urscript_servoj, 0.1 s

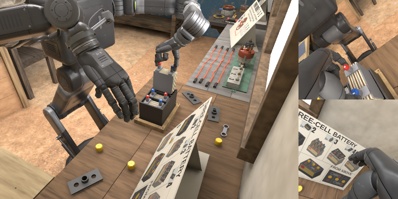R joints 122 65 -103 113 -100 74 -131, 472 -290 340, 0 0 -100, 100 0 0, 96, tips 15 -12 123, 21 106 124, 4 106 125, -13 107 122, -28 104 102. L joints 91 30 -86 90 126 -106 -106, 372 116 234, -1 -1 -100, 99 12 -1, 45, tips 16 -7 125, 15 -88 125, 6 -45 63, -10 -43 56, -22 -42 51. Torso joints 346. Base. Camera 780 -587 671, -46 65 -61, 81 58 2
servoj([2.1270, 1.1305, -1.8063, 1.9636, -1.7393, 1.2877, -2.2790]) # right
rq_move(0) # right
set_thumb([0.015, -0.012, 0.123]) # right
set_index([0.021, 0.106, 0.124]) # right
set_middle([0.004, 0.106, 0.125]) # right
set_ring([-0.013, 0.107, 0.122]) # right
set_little([-0.028, 0.104, 0.102]) # right
servoj([1.5875, 0.5167, -1.5093, 1.5650, 2.1989, -1.8557, -1.8577]) # left
rq_move(137) # left
set_thumb([0.016, -0.007, 0.125]) # left
set_index([0.015, -0.088, 0.125]) # left
set_middle([0.006, -0.045, 0.063]) # left
set_ring([-0.010, -0.043, 0.056]) # left
set_little([-0.022, -0.042, 0.051]) # left
set_torso([0.346])
set_base([0.000, 0.000, 0.0000])

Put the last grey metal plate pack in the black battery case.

servoj([2.1269, 1.1315, -1.8065, 1.9648, -1.7399, 1.2875, -2.2786]) # right
servoj([1.5826, 0.5166, -1.5094, 1.5645, 2.1942, -1.8548, -1.8588]) # left
rq_move(176) # left
set_thumb([0.018, -0.046, 0.117]) # left
set_index([0.019, -0.049, 0.118]) # left
set_little([-0.021, -0.042, 0.050]) # left
